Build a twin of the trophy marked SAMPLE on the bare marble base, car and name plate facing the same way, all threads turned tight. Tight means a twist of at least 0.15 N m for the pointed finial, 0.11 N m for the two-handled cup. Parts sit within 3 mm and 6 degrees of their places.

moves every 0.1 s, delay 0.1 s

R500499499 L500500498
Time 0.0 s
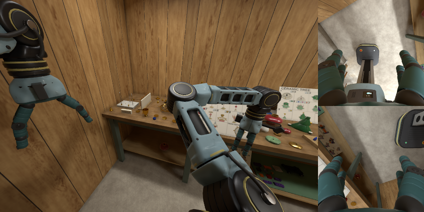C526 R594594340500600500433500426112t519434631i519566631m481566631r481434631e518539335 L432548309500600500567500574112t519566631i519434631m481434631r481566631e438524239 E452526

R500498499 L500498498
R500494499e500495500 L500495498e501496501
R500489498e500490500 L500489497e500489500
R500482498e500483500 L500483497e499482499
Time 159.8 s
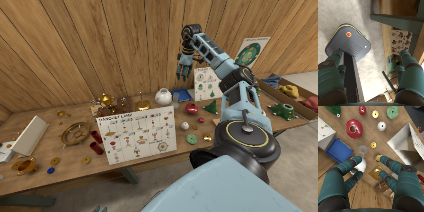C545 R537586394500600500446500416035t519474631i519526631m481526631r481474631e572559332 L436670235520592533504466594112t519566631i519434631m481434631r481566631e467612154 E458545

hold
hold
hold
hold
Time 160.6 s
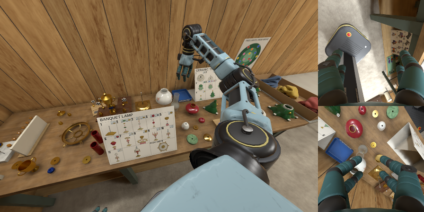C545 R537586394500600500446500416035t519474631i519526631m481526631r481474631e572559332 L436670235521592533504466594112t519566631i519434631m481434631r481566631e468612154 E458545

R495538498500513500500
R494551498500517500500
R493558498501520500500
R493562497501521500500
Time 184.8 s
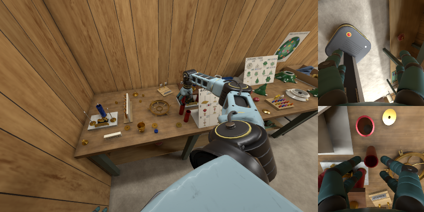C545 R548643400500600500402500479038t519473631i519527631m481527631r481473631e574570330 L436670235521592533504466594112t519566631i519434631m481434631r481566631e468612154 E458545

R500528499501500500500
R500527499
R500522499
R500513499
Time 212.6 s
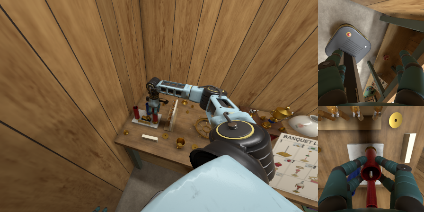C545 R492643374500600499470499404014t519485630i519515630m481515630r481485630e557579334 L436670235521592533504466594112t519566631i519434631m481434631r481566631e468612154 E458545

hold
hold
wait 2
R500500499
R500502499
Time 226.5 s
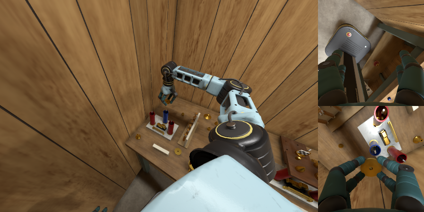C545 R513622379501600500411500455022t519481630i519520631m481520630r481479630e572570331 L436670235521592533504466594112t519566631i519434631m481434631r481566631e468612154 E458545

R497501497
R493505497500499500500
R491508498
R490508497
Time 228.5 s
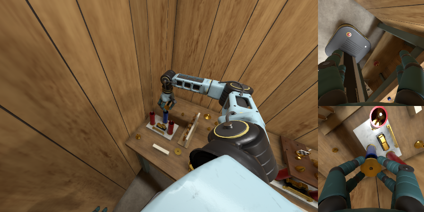C545 R512632374500600500411500454022t519481630i519520631m481520630r481479630e574571330 L436670235521592533504466594112t519566631i519434631m481434631r481566631e468612154 E458545

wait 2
R500501499
R500504499r501517493
R500506498
R500506498
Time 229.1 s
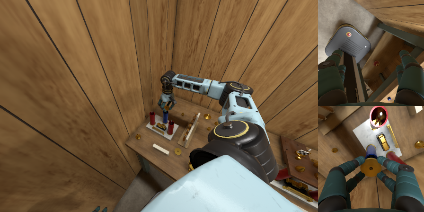C545 R512632374500600500411500454022t519481630i519520631m481520630r481479630e574571330 L436670235521592533504466594112t519566631i519434631m481434631r481566631e468612154 E458545

hold
hold
hold
hold
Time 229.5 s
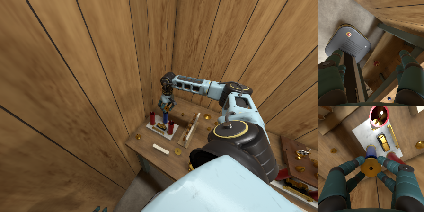C545 R512634374500600500411500454022t519481630i519520631m481520630r481480630e574572329 L436670235521592533504466594112t519566631i519434631m481434631r481566631e468612154 E458545

R499505499
R500511499
R500515499
R500515499
R500510498
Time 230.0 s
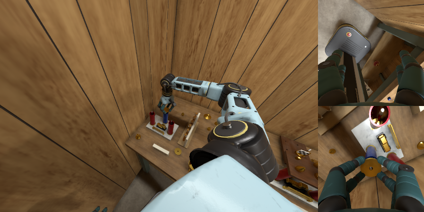C545 R512637374500600500411500454022t519481630i519520631m481520630r481480630e574573330 L436670235521592533504466594112t519566631i519434631m481434631r481566631e468612154 E458545

R500505498
hold
hold
hold
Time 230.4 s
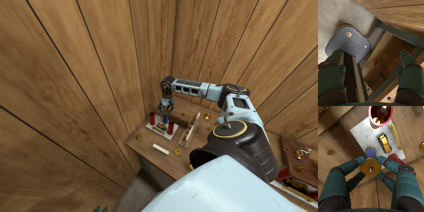C545 R512640374500600500411500454022t519481630i519520631m481520630r481480630e573573329 L436670235521592533504466594112t519566631i519434631m481434631r481566631e468612154 E458545

R500500499
R500502499
R500504499
R500506499
R500505499
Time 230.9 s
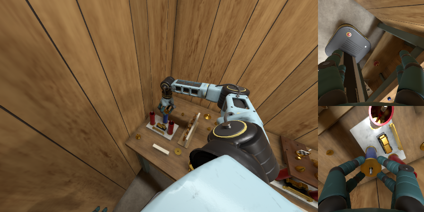C545 R512641374500600500411500454022t519481630i519520631m481520630r481480630e573574329 L436670235521592533504466594112t519566631i519434631m481434631r481566631e468612154 E458545

hold
R500499499
R500499499
hold
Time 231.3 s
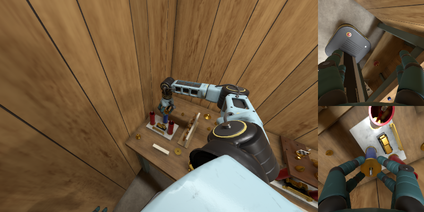C545 R512642374500600500411500454022t519481630i519520631m481520630r481480630e573574330 L436670235521592533504465594112t519566631i519434631m481434631r481566631e468612154 E458545

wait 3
Rt500505498i500489496m500490497r500512495
Rt500502500i500496499m500497499r500504499
Rt500499500i500501500m500501500r500499500
Rt500497500i500503500m500503500r500497500
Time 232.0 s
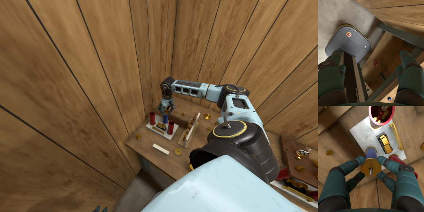C545 R512642374500600500411500454023t519481630i519520631m481520630r481479630e573574329 L436670235521592533504466594112t519566631i519434631m481434631r481566631e468612154 E458545

Rt500495500i500505500m500505500r500495500
Rt500492500i500508500m500508500r500492500
Ri500506500r500495500
Rm500504500r500497500
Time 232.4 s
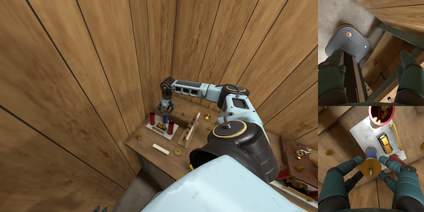C545 R512642374500600500411500454034t519475630i519525631m481525631r481474630e573574329 L436670235521592533504466594112t519566631i519434631m481434631r481566631e468612154 E458545

Rt500498501r500499501
hold
R500498498
R500492498
R500484499
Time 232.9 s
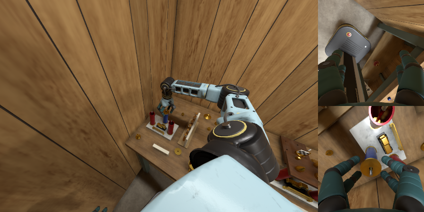C545 R512642374500600500411500454042t519471631i519529631m481529631r481471631e573574329 L436670235521592533504466594112t519566631i519434631m481434631r481566631e468612154 E458545

R500470499
R500461499
R500461498
R500469498
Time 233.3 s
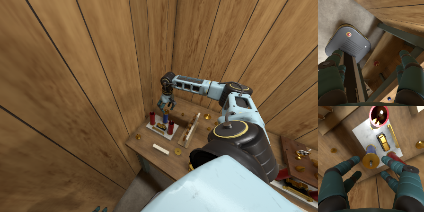C545 R512632374500600500411500454042t519471631i519529631m481529631r481471631e574572329 L436670235521592533504466594112t519566631i519434631m481434631r481566631e468612154 E458545

R500482499
R500491499
R500497499
hold
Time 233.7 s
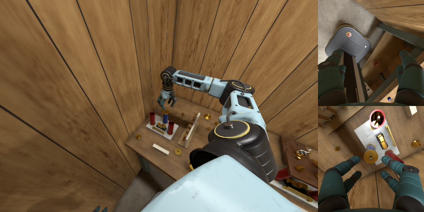C545 R512626374500600500411500454042t519471631i519529631m481529631r481471631e575570330 L436670235521592533504466594112t519566631i519434631m481434631r481566631e468612154 E458545

hold
B498500498
B491502492
B480505483
B469507474
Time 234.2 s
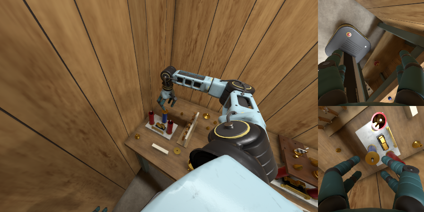C545 R512626373500600500411500454042t519471631i519529631m481529631r481471631e574569329 L437670234521592533504466594112t519566631i519434631m481434631r481566631e469612153 E458545

B460509466
B451512459
B444514452
B439516447
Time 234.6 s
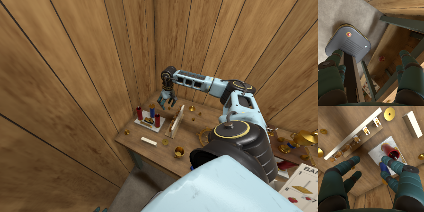C545 R512626373500600500411500454042t519471631i519529631m481529631r481471631e572569332 L436670234520592533504466594112t519566631i519434631m481434631r481566631e468612155 E458545

B435517444
B432518442
B432517441
B433517442
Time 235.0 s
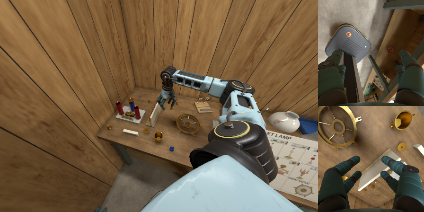C545 R512626373500600500411500454042t519471631i519529631m481529631r481471631e570570334 L436670235520592533504466594112t519566631i519434631m481434631r481566631e468612156 E458545

B436517445
B441516449
B447513454
B455511461
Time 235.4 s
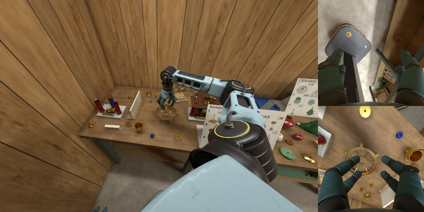C545 R512626374500600500411500454042t519471631i519529631m481529631r481471631e570570334 L436670235520592533504465594112t519566631i519434631m481434631r481566631e467612157 E458545

B464509469
B473506477
B484503486
hold
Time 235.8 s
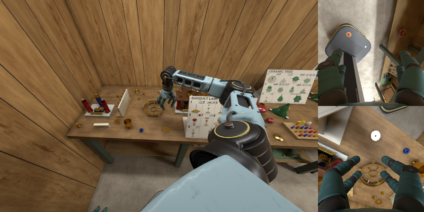C545 R512626374500600500411500454042t519471631i519529631m481529631r481471631e573570332 L436670236520592533504465594112t519566631i519434631m481434631r481566631e467612156 E458545

hold
hold
hold
hold
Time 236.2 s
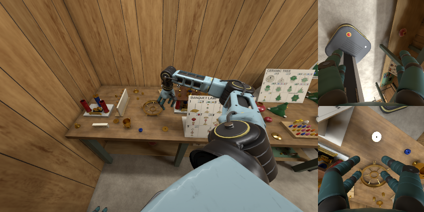C545 R512626373500600500411500454042t519471631i519529631m481529631r481471631e575570329 L436670235521592533504466594112t519566631i519434631m481434631r481566631e469612154 E458545

R501503495500499500500
R500510494500498500500
R499523491500495500500
R500534487500493500500
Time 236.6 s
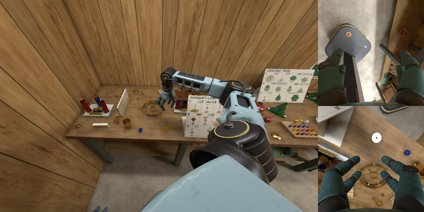C545 R512628373500600500412500453042t519471631i519529631m481529631r481471631e575570330 L436670235520592533504466594112t519566631i519434631m481434631r481566631e468612154 E458545

R500545483500491500500
R501552480500490500500
R500556478501489500500
R500557478501489501500
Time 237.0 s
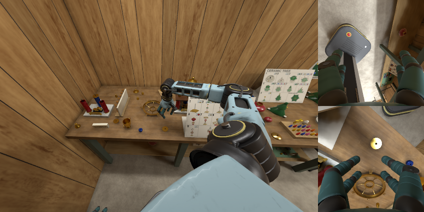C545 R512644368500600500417500444042t519471631i519529631m481529631r481471631e575573329 L436670235521592533504466594112t519566631i519434631m481434631r481566631e468612154 E458545

R500553479501490501500
R500547481500491501500
R500535485500493500500
R500524489500495500500
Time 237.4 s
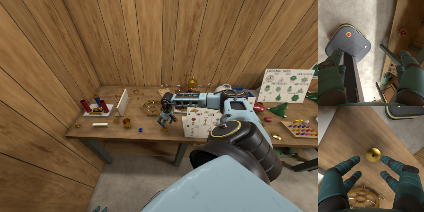C545 R512661361500600500424500435042t519471631i519529631m481529631r481471631e575578327 L436670235521592533504466594112t519566631i519434631m481434631r481566631e468612154 E458545

R500512494
hold
hold
hold
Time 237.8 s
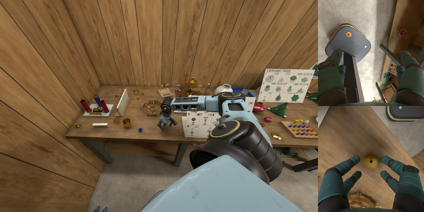C545 R512666360500600500426500432042t519471631i519529631m481529631r481471631e574580327 L436670235521592533504466594112t519566631i519434631m481434631r481566631e468612154 E458545

R500503499
R499507500
R499514500
R499519500
R499519499
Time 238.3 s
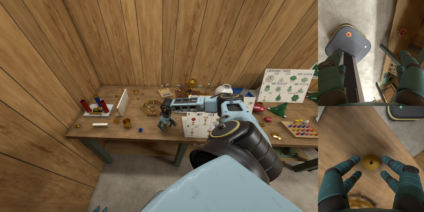C545 R512669360500600500426500432042t519471631i519529631m481529631r481471631e573581327 L436670235521592533504466594112t519566631i519434631m481434631r481566631e468612154 E458545

R499515499
R500509499
hold
hold
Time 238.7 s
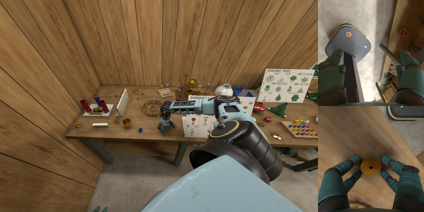C545 R511674360500600500426500432042t519471631i519529631m481529631r481471631e571584327 L436670235521592533504466594112t519566631i519434631m481434631r481566631e468612154 E458545

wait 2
Rt500512500i500488500m500489501r500512500
hold
Rt500505500i500492500m500492500r500508500
Rt500503498i500495498m500495498r500506498
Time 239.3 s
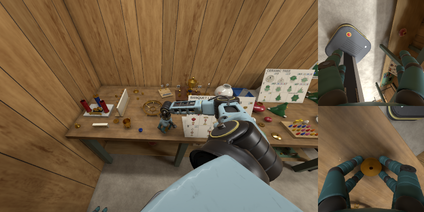C545 R512674360500600500426500432027t519479632i519522631m481523631r481478631e571585326 L436670235521592533504466594112t519566631i519434631m481434631r481566631e468612154 E458545

Rt500507497i500489496m500489496r500511496
Rt500511496i500484494m500484494r500517494
Ri500485495
hold
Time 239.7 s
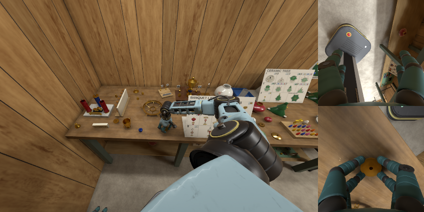C545 R512674360500600500426500432022t519481630i519520630m481520631r481480631e571585326 L436670235521592533504466594112t519566631i519434631m481434631r481566631e468612154 E458545

hold
R500493499
R500485499
R498472504
R495460509
R492449516
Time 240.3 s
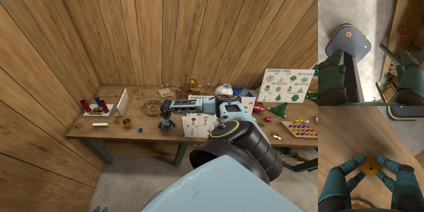C545 R511670360500600500426500432022t519481630i519520630m481520631r481480631e572583327 L436670235521592533504466594112t519566631i519434631m481434631r481566631e468612154 E458545

R489443521
R487441525
R487440526
R487440527
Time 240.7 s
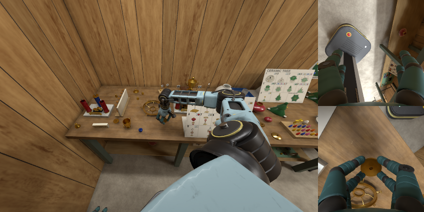C545 R508653367500600500426500432022t519481630i519520630m481520631r481480631e572578329 L436670235521592533504466594112t519566631i519434631m481434631r481566631e468612154 E458545

R487441526
R487444524
R489449522
R491460516501501500500
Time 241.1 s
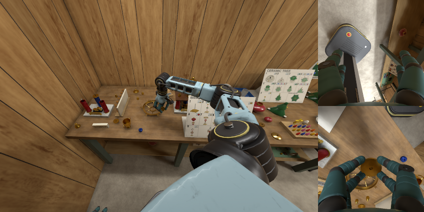C545 R504633376500600500426500432022t519481630i519520630m481520631r481480631e567576332 L436670235520592533504466594112t519566631i519434631m481434631r481566631e468612154 E458545

R494472511
R497484505
hold
hold
